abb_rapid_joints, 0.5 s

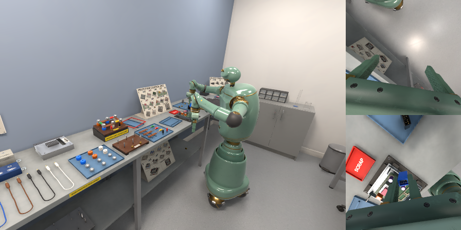R joints 83 60 -58 125 142 -138 6, 430 -271 118, 0 0 -100, -95 -32 0, 21. L joints 101 72 -78 121 137 -122 92, 433 331 123, 1 0 -100, -1 100 0, 110. Torso joints 226. Base. Camera 535 1407 627, 4 -93 -37, -100 -7 7
T_ROB_R: MoveAbsJ [83.4,59.8,-57.8,124.6,142.4,-137.9,5.9], vmax, fine, tool0;
T_ROB_R: g_MoveTo 21.1;
T_ROB_L: MoveAbsJ [101.2,71.8,-78.3,121.4,136.5,-122.1,92.3], vmax, fine, tool0;
T_ROB_L: g_MoveTo 110.0;
Set_torso [226.3];
Set_base [0.0,0.0,0.0];

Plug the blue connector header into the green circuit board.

T_ROB_R: MoveAbsJ [91.2,36.0,-67.9,118.5,140.4,-137.2,-8.3], vmax, fine, tool0;
T_ROB_R: g_MoveTo 0.0;
T_ROB_L: MoveAbsJ [101.4,71.9,-78.2,121.5,136.8,-122.3,92.4], vmax, fine, tool0;
Set_torso [225.1];
Set_base [-0.1,-0.1,0.0];
